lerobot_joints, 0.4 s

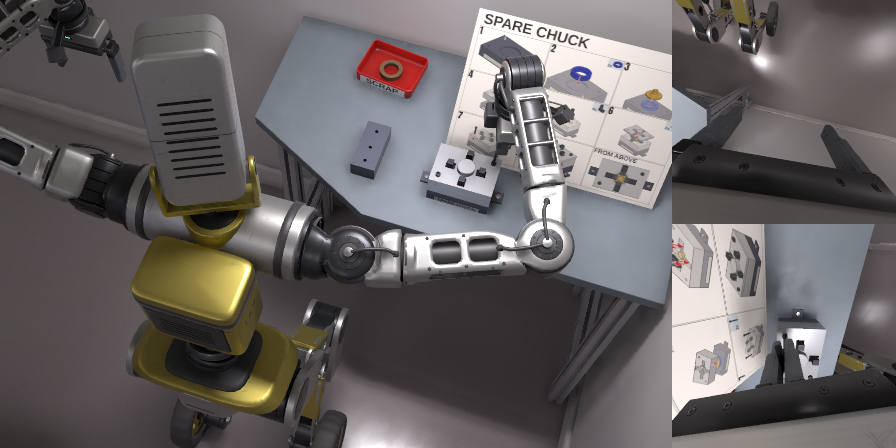R joints 107 75 -90 100 -83 105 102, 400 -403 132, 0 0 -100, -97 -24 0, 4. L joints 14 115 16 118 127 -103 33, 278 352 234, 0 0 -100, 0 100 0, 110. Torso joints 302. Base. Camera -487 -399 1408, 44 17 -88, 31 -95 -2
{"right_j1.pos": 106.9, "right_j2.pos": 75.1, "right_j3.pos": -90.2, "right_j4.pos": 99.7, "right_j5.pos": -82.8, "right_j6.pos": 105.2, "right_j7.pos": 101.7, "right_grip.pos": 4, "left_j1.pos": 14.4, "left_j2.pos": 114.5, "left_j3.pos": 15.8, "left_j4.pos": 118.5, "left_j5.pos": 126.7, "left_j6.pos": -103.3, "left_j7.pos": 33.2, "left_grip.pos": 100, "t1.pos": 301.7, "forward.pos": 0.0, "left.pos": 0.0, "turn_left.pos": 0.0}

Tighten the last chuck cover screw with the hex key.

{"right_j1.pos": 106.1, "right_j2.pos": 75.7, "right_j3.pos": -89.0, "right_j4.pos": 100.5, "right_j5.pos": -82.8, "right_j6.pos": 105.7, "right_j7.pos": 133.0, "right_grip.pos": 0, "left_j1.pos": 14.4, "left_j2.pos": 114.5, "left_j3.pos": 15.8, "left_j4.pos": 118.4, "left_j5.pos": 126.7, "left_j6.pos": -103.3, "left_j7.pos": 33.2, "left_grip.pos": 100, "t1.pos": 301.8, "forward.pos": 0.0, "left.pos": 0.0, "turn_left.pos": 0.0}
